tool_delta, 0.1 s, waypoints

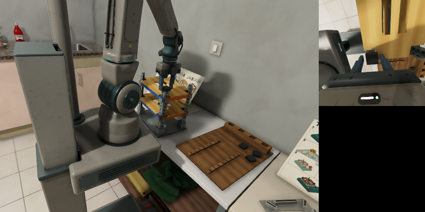R 68 317 800, 0 100 0, 85 0 53, 49. Base. Camera 604, 5 47 88, 99 -11 0

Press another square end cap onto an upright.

R501507475500501500500 B500500500
